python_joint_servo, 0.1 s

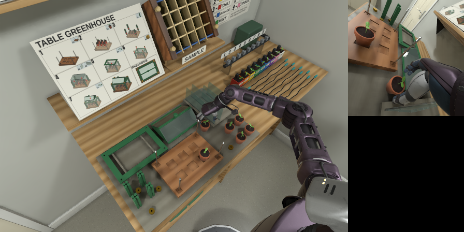R joints 77 56 -89 71 117 -55 -58, 553 -278 88, 0 0 -100, 50 87 0, 63, tips 13 1 105, 20 76 105, 5 77 105, -8 34 55, -18 33 50. Torso joints 701. Base. Camera 202 249 926, 45 -40 -80, -65 -76 2
arm.servo_j([1.345, 0.985, -1.546, 1.238, 2.048, -0.959, -1.011])
arm.gripper.move(0.063)
arm.move_thumb(0.013, 0.001, 0.105)
arm.move_index(0.020, 0.076, 0.105)
arm.move_middle(0.005, 0.077, 0.105)
arm.move_ring(-0.008, 0.034, 0.055)
arm.move_little(-0.018, 0.033, 0.050)
torso.move(0.701)
base.move(0.000, 0.000, 0.000)

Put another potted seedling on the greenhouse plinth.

arm.servo_j([1.295, 0.965, -1.537, 1.209, 2.052, -0.927, -1.045])
arm.gripper.move(0.056)
arm.move_thumb(0.013, 0.005, 0.105)
arm.move_index(0.020, 0.071, 0.105)
arm.move_middle(0.005, 0.072, 0.105)
arm.move_little(-0.017, 0.033, 0.050)
